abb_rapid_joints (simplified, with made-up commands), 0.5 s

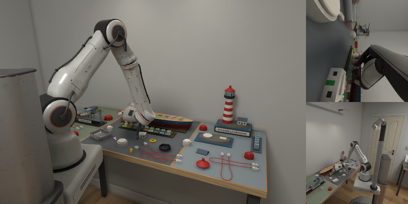R joints 38 39 123 -51 -75 -18, 629 -171 37, 80 -16 -58, 34 92 21, 0, tips 24 52 153, 26 79 156, 9 64 89, -14 61 80, -31 59 72. Torso joints 554. Base. Camera -574 -410 534, 95 11 -29, 11 -99 -2
MoveAbsJ [38.2,38.7,123.0,-50.9,-75.1,-17.7], v10, fine, tool0;
g_MoveTo 0.0;
Set_thumb [24.4,52.4,153.3];
Set_index [26.1,78.5,155.8];
Set_middle [9.5,63.9,89.3];
Set_ring [-14.1,61.1,79.7];
Set_little [-31.2,59.4,72.2];
Set_torso [554.3];
Set_base [0.0,0.0,0.0];

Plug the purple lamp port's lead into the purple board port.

MoveAbsJ [38.2,39.8,122.7,-50.5,-75.3,-18.4], v20, fine, tool0;
Set_thumb [28.0,75.6,140.5];
Set_index [31.1,55.9,141.1];
Set_middle [9.4,64.0,89.7];
Set_ring [-14.6,61.3,79.7];
Set_little [-30.7,59.5,72.3];
Set_base [0.0,-0.1,0.0];
